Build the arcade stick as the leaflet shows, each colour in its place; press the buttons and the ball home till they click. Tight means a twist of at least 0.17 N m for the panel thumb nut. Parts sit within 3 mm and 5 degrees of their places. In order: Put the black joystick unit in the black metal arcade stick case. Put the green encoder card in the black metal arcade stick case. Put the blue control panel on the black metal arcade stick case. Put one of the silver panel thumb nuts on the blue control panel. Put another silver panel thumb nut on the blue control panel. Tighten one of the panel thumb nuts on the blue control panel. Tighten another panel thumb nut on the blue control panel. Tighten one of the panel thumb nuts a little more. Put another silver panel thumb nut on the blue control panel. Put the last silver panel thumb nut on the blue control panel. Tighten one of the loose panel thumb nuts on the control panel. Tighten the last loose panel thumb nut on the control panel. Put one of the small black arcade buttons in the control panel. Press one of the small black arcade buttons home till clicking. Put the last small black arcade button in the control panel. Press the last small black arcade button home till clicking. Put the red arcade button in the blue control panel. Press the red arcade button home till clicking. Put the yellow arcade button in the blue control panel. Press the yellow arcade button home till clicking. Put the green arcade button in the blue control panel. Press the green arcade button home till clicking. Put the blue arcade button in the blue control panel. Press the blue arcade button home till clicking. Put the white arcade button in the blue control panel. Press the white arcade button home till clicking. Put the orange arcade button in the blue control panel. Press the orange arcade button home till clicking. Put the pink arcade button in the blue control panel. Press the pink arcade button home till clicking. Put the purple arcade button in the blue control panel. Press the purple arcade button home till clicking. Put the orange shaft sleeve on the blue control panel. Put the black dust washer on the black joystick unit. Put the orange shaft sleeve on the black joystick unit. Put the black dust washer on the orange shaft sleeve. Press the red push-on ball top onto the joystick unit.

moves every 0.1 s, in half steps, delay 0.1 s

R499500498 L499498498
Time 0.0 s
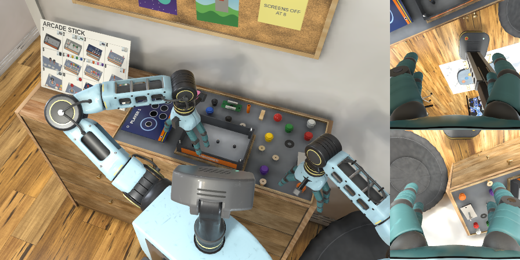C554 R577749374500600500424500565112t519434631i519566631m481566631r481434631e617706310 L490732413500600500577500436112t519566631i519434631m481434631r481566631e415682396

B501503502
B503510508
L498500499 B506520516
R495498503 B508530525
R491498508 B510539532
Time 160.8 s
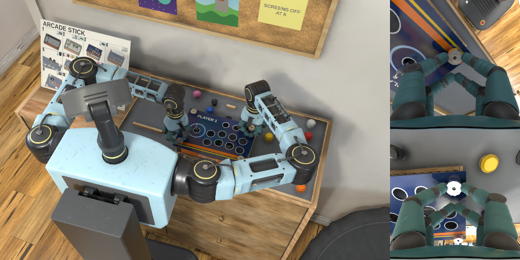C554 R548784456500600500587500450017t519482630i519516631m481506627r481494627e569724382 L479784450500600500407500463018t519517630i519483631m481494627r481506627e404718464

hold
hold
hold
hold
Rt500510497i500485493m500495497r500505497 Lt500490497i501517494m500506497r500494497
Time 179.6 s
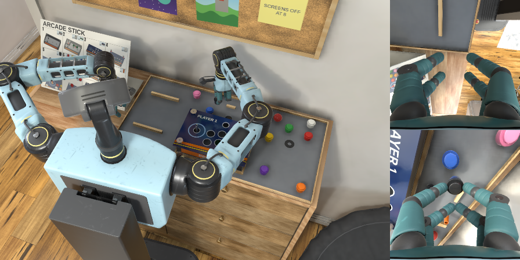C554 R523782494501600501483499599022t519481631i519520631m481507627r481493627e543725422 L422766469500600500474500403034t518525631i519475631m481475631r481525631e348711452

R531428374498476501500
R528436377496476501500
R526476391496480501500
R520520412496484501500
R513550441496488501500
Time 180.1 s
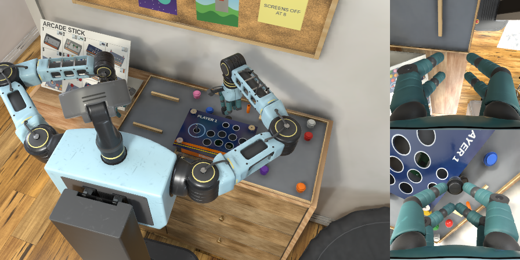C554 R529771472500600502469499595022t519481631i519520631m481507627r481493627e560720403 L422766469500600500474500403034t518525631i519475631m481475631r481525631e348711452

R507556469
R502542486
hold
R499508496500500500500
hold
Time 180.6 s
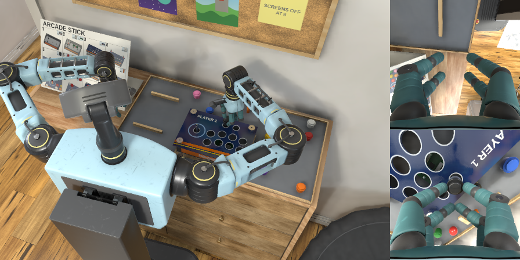C554 R530779467500600500465500594022t519481631i519520631m481507627r481493627e564723398 L423766469500600500474500403034t518525631i519475631m481475631r481525631e348711452

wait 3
R498500499
hold
R498500499
R498502499
R498508499
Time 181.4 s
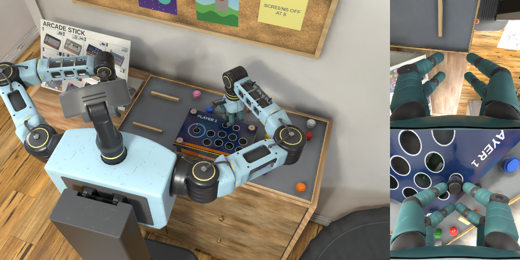C554 R530780467500600500465500594022t519481631i519520631m481507627r481493627e564723398 L423766469500600500474500403034t518525631i519475631m481475631r481525631e348711452

R498512499
R499514498
R499514498
R499514498
R499512498
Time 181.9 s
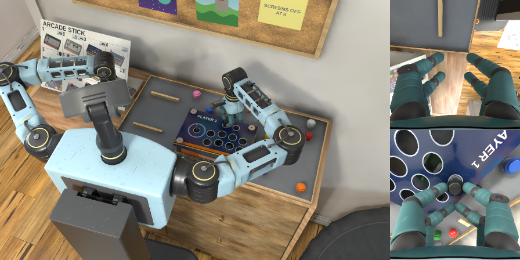C554 R530782467500600500465500594022t519481631i519520631m481507627r481493627e563724398 L423766469500600500474500403034t518525631i519475631m481475631r481525631e348711452

hold
hold
hold
hold
hold
hold
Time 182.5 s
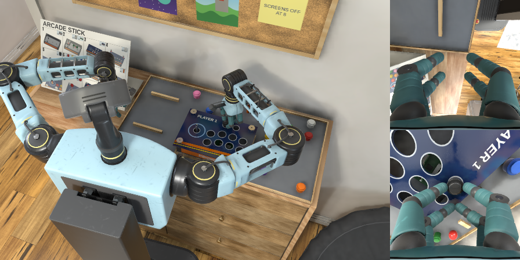C554 R530783467500600500465500594022t519481630i519520631m481507627r481493627e563725398 L423766469500600500474500403034t518525631i519475631m481475631r481525631e348711452

R499500498
hold
R498500499
hold
hold
hold
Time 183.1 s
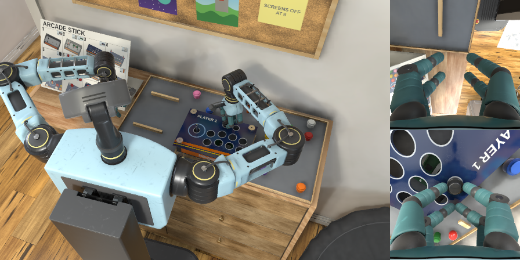C554 R530784467500600500465500594022t519481630i519520631m481507627r481493627e563725398 L423766469500600500474500403034t518525631i519475631m481475631r481525631e348711452

Rt500506499i500489497
Rt500502500i500496499m500499500r500501500
Rt500499500i500501500m500501500r500499500
Rt500497499i500503500m500503500r500497500
Rt500495499i500505499m500506500r500494500
Rt500494500i500506500m500512502r500488502
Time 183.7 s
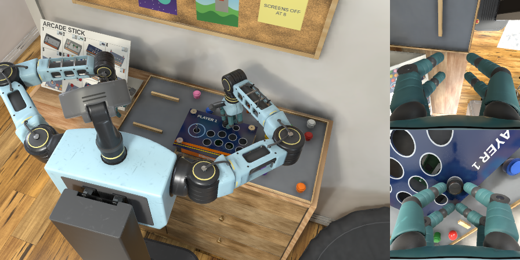C554 R530784467500600500465500594026t519479631i519521631m481508627r481492627e563725398 L423766469500600500474500403034t518525631i519475631m481475631r481525631e348711452

Rt500497501i500503500m500513503r500487503
Rm500511503r500489503
Rt500503500i500497500m500505502r500495502
R501492496i500495499m500497500r500503500
R501484496t500505500i500496500m500497501r500503501
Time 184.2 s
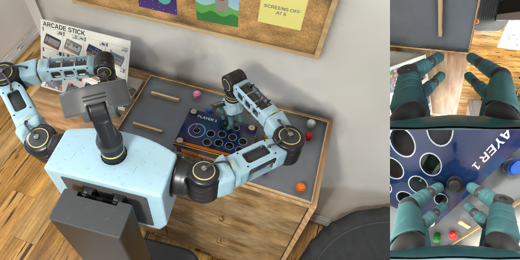C554 R530784467500600500465500594034t519475631i519525631m481522630r481478630e563725398 L423766469500600500474500403034t518525631i519475631m481475631r481525631e348711452

R501484496t500512500i500489500m500490501r500510501
Rt500512500i500489501m500491501r500509501
Rt500505500m500495500r500505500
Rt500504500i500495500m500496500r500504500
Rt500503499i500497498m500495498r500505498
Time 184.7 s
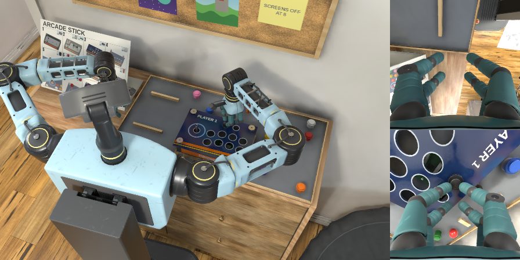C554 R530782467500600500465500594009t519488631i519513631m481513631r481487631e563724398 L423766469500600500474500403034t518525631i519475631m481475631r481525631e348711452

Rt500506497i500493496m500490496r500510496
R499502498t500505500i500495500m500495500r500505500
R499506498t500502501i500498501
R499512498t500501502i500499502m500499502r500501502
R499514498t500503501i500497501m500497501r500503501
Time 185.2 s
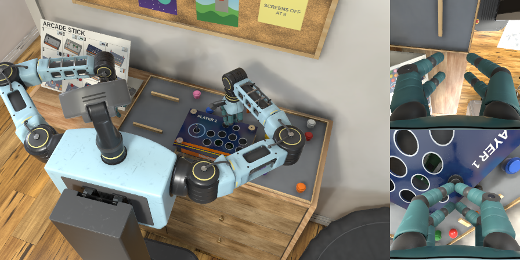C554 R530782467500600500465500594000t519493631i519508630m481507631r481493631e563724398 L423766469500600500474500403034t518525631i519475631m481475631r481525631e348711452

Rt500503499i500497499m500496498r500504498
Rt500506497i500493497m500492496r500508496
hold
hold
hold
R499496498t500505498i500494498m500494497r500506497
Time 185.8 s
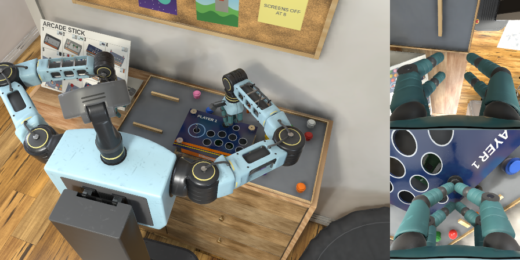C554 R530783467499600501465499594000t519492631i519507630m481506631r481494631e563725398 L422766469500600500474500403034t518525631i519475631m481475631r481525631e348711452

R501478498501498498500t500501498i500499499m500499498r500501498
R500458508504484495500t500486500i500514501m500515500r500485500
R501444523509468492500t500480500i500521501m500521500r500479500
R501456538512448487500t500483501
R502478551515432484500r500489500e486486527
R501502559516422480500e483494528
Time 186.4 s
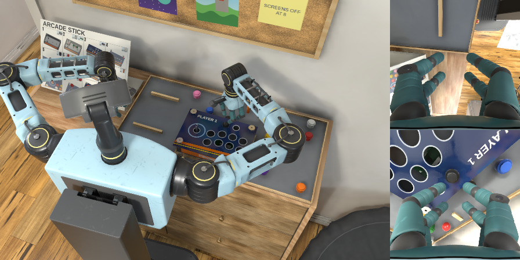C554 R530776470502600504453498588030t519476631i519523631m481523631r481477631e563723399 L423766469500600500474500403034t518525631i519475631m481475631r481525631e348711452

R502518563519418478500e484500527
R505538560518420480500e488508519
R505558554518426482500
R504564537512448487500
R501560519509468492500
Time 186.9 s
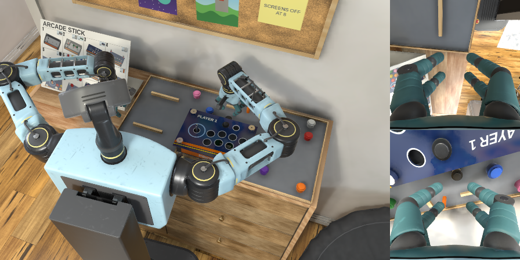C554 R531780482509598517416498554038t519473631i519527631m481527631r481473631e560723404 L423766469500600500474500403034t518525631i519475631m481475631r481525631e348711452

R500542506
hold
hold
hold
hold
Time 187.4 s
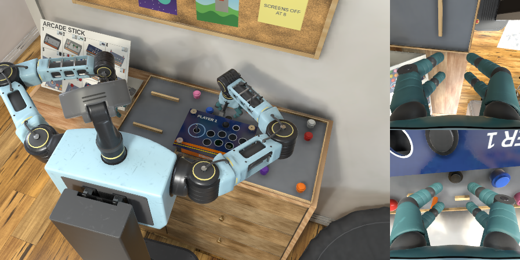C554 R531788485510597522409500541038t519473631i519527631m481527631r481473631e560726404 L423766469500600500474500403034t518525631i519475631m481475631r481525631e348711452

hold
R498516499
R496532499
R496542499
R496540499
R499528498
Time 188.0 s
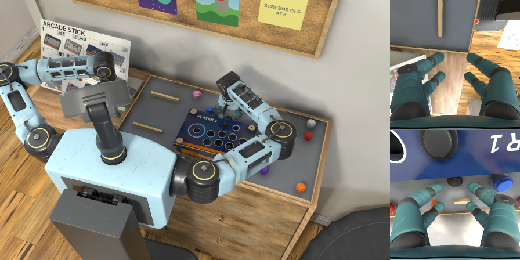C554 R531792485510597522409500541038t519473631i519527631m481527631r481473631e559727405 L423766469500600500474500403034t518525631i519475631m481475631r481525631e348711452

R499516498
hold
Rt500507500i500494500m500495500r500506500
Rt500512500i500488500m500489500r500512500
Rt500506500m500489500
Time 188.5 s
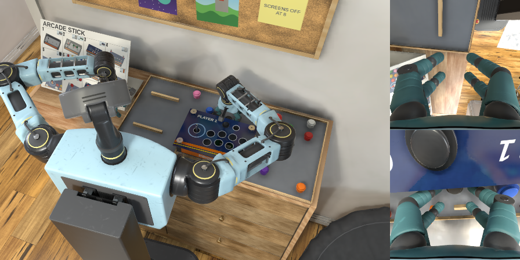C554 R531796485510597522409500541035t519475631i519526631m481527631r481474631e559729405 L423766469500600500474500403034t518525631i519475631m481475631r481525631e348711452

Rt500506500i500495500m500496500r500505500
Rt500500499i500501499m500496500r500503500
Rt500506498i500493498m500497499r500503499
Rt500509497i500487496m500492497r500508497
Rt500511497i500483495m500489496r500511496
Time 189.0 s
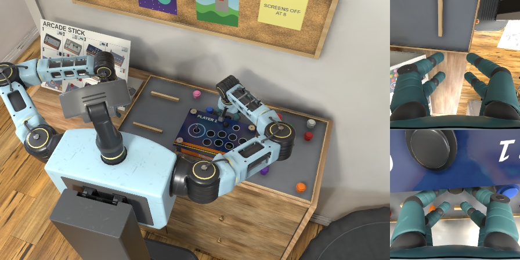C554 R531796485510597522409500541024t519481631i519522632m481517631r481484631e559729405 L423766469500600500474500403034t518525631i519475631m481475631r481525631e348711452

hold
Rm500495498
Rt500509497r500502499
hold
hold
R501482498
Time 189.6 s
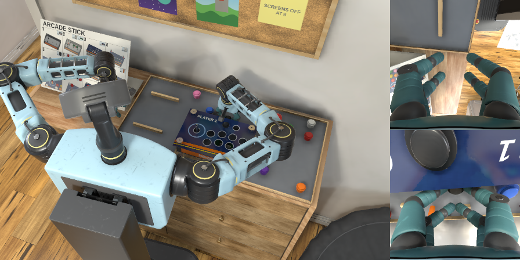C554 R531796485510597522409500541022t519482631i519521632m481508627r481493627e559729405 L423766469500600500474500403034t518525631i519475631m481475631r481525631e348711452

R501464498
R499438498
R499418496501502498500
R501406490501512498500
R505404483500526500500
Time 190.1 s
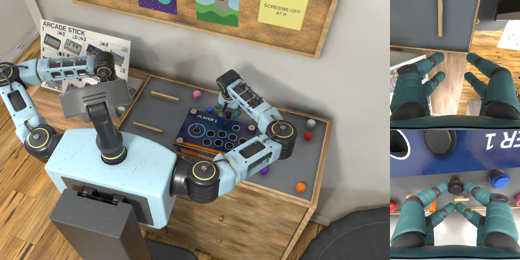C554 R531787485510597523409500542022t519482631i519521632m481508627r481493627e560726404 L423766469500600500474500403034t518525631i519475631m481475631r481525631e348711452

R510420467500548500500e506468493
R513440456500568500500e509472490
R518460447498582499500
R519474443498590501500
R519480441499592502500
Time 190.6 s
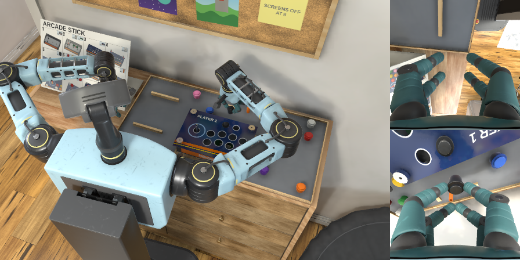C554 R533774479517597518430500571022t519482631i519521632m481508627r481493627e561721402 L423766469500600500474500403034t518525631i519475631m481475631r481525631e348711452

R519484441500594500500
R520486439500594500500
R520492439498594499500
R519508441498592499500e508502488
R518526447498584499500e505508489
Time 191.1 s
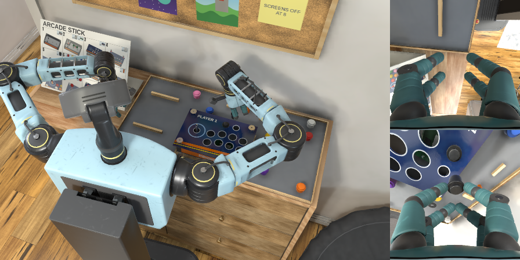C554 R537771467524597505483499599022t519482631i519521632m481508627r481493627e563720399 L423766469500600500474500403034t518525631i519475631m481475631r481525631e348711452

R514542460498562499500e505508491
R509546476e501516496
R504536487e501514498
R502522494500506500500e500508500
hold
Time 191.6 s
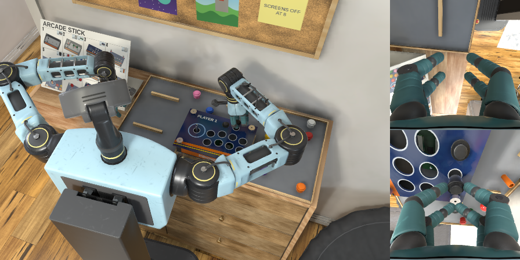C554 R540778461524597496516500599022t519482631i519521632m481508627r481493627e564722397 L423766469500600500474500403034t518525631i519475631m481475631r481525631e348711452

R499502498
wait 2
R499500498503500505500
R501500496505500510500
R501500496508500515500
R501500496508500515500
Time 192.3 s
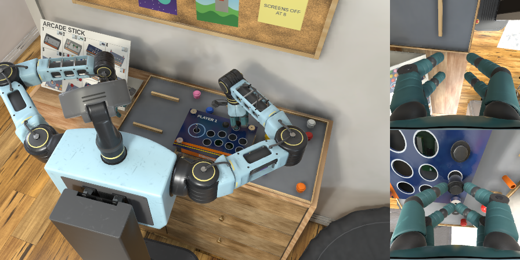C554 R539779461522597497517499599022t519482631i519521632m481508627r481493627e565723396 L423766469500600500474500403034t518525631i519475631m481475631r481525631e348711452

R501500496507500512500
hold
hold
hold
hold
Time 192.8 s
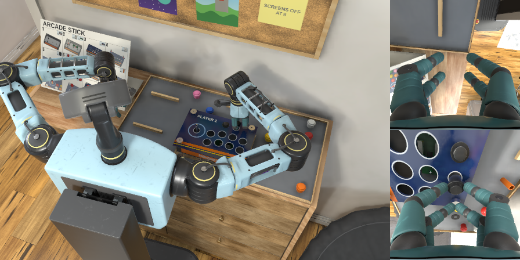C554 R540779461515599501517497598022t519482631i519521632m481508627r481493627e566723392 L423766469500600500474500403034t518525631i519475631m481475631r481525631e348711452

R497498497499500496500
R496498499499500489500
R494498498498500485500
R494498498498500485500
R494496498
R496496499500500494500
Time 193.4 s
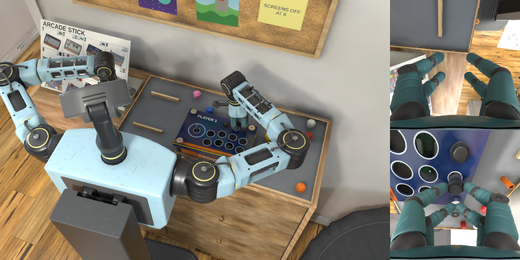C554 R539779461521598500517497599022t519482631i519521632m481508627r481493627e565723394 L423766469500600500474500403034t518525631i519475631m481475631r481525631e348711452

hold
hold
hold
R499500498
R501502498
R501504498
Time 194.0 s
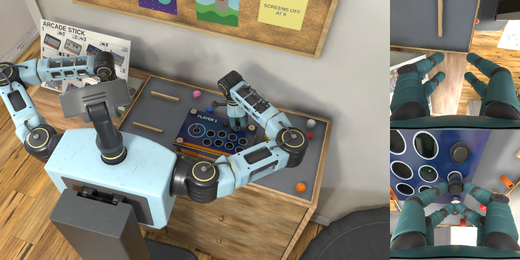C554 R539779461524597500517496599022t519482631i519521632m481508627r481493627e565723395 L423766469500600500474500403034t518525631i519475631m481475631r481525631e348711452

R501508498
R499512496
R499514498
R499516498
R499516498
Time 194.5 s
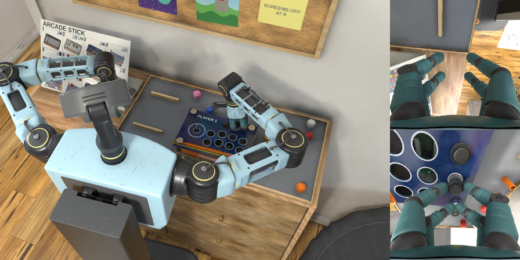C554 R539781461524597500517496599022t519482631i519521632m481508627r481493627e565723395 L423766469500600500474500403034t518525631i519475631m481475631r481525631e348711452

R499512498
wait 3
Rt500508497
Rt500504499i500492498m500499500r500501500
Rt500499500i500501500m500501500r500499500
Rt500498500i500503500m500503500r500497500
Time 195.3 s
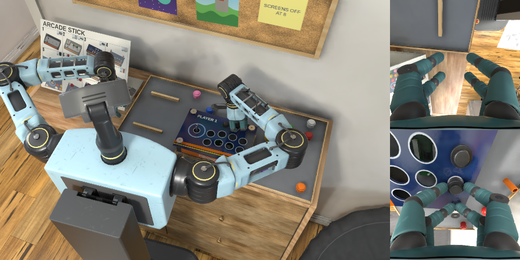C554 R539783461524597500517496599023t519482631i519521632m481508627r481493628e565724395 L423766469500600500474500403034t518525631i519475631m481475631r481525631e348711452

Rt500496500i500504500m500505500r500495500
Rt500493500i500507500m500511502r500488502
Rt500495500i500504500m500512503r500487503
Ri500500499m500511503r500488503
Rt500502499i500497499m500506502r500494502
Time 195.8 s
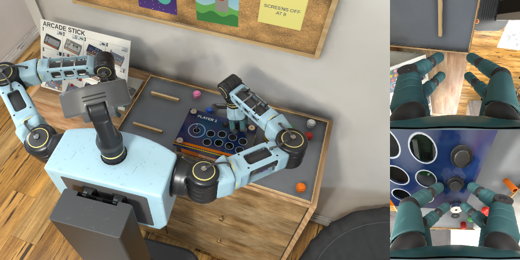C554 R539783461524597500517496599036t519475631i519527632m481519629r481482630e565724395 L423766469500600500474500403034t518525631i519475631m481475631r481525631e348711452

R501494498t500503499i500495498m500499500r500501500
R502486499t500506498i500491498m500492498r500509498
R502484499t500511500i500489500m500490500r500511500
R502486499t500510501i500490501m500491501r500509501
Rt500508501i500492501m500499501r500502501
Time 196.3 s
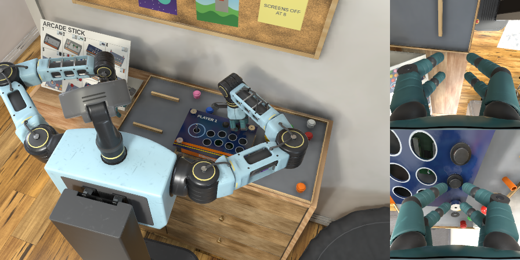C554 R539781461524597500517496599017t519483630i519517630m481515630r481486630e565724395 L423766469500600500474500403034t518525631i519475631m481475631r481525631e348711452

Ri500496501m500497501r500502501
Ri500498499m500498499r500502499
Rt500504498i500494497m500492497r500508497
R499502498t500505500i500495500m500496500r500505500
R499506498i500497501r500503501
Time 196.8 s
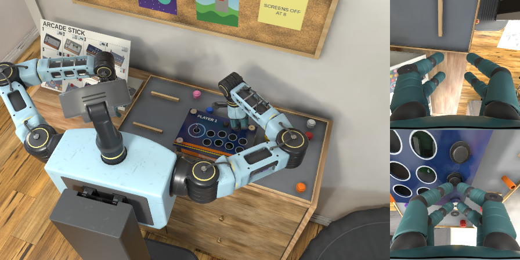C554 R540781461524597500517496599002t519491630i519509630m481509629r481492630e565724395 L423766469500600500474500403034t518525631i519475631m481475631r481525631e348711452

R499510498t500503501i500498502m500499502r500501502
R499514498t500503501i500496501m500497501r500503501
R501516498t500502500i500496500m500496500
Rt500504498i500494497m500495497r500506497
Rt500508496i500488494m500489495r500511494
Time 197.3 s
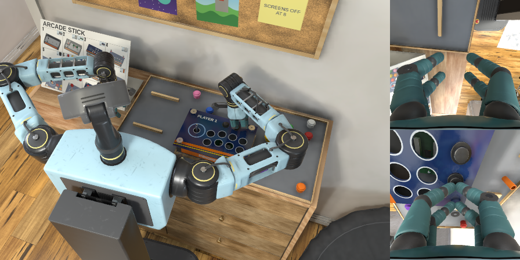C554 R539781461523597500517496598000t518494631i519508632m481507632r481494632e565724395 L422766469500600500474500403034t518525631i519475631m481475631r481525631e348711452

Rt500510495i500484492m500486493r500515492
Rr500514493
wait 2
R501504498t501508497i500488495m500489495r500511495
R501488498t501502499i500494498m500495498r500504498
R502462499498502499500t501496501i500502500m500502500r500497500
R507432498500504500500i500501500
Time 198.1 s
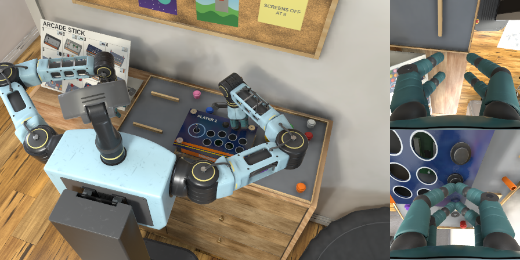C554 R539781461523597500517496599000t519494630i519507631m481507631r481494631e565724395 L423766469500600500474500403034t518525631i519475631m481475631r481525631e348711452

R524424495502522501500t500487500i500513500m500513500r500487500
R551442490503546503500t500478500i500522500m500522500r500477500e508480486
R578472490504568507500e510490480
R595498490503582509500e509498476
R605514491505588510500e511500476
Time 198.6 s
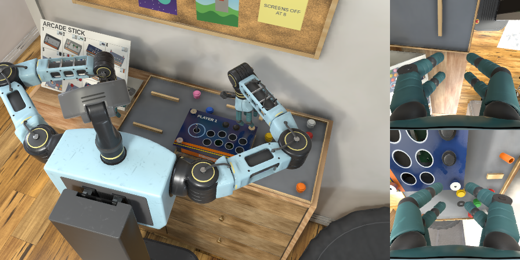C554 R547771460520598496539496592038t519472631i519526631m481526631r481473631e566721393 L422766469500600500474500403034t518525631i519475631m481475631r481525631e348711452

R605522489505590510500r500498500e507508477
R606524487506590508500e508504479
R604524487506590508500e505508485
R606524487507590506500
R606524487509590505500
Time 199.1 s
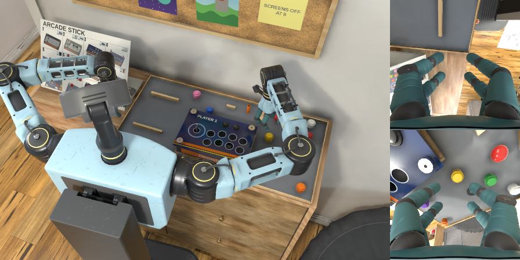C554 R567775459509599490584498554043t519470631i519530631m481530631r481470631e568721388 L423766469500600500474500403034t518525631i519475631m481475631r481525631e348711452

R606524487512590501500
R606524487513590500500
R606524487513590500500
R604524487511590499500
R602528486511590499500
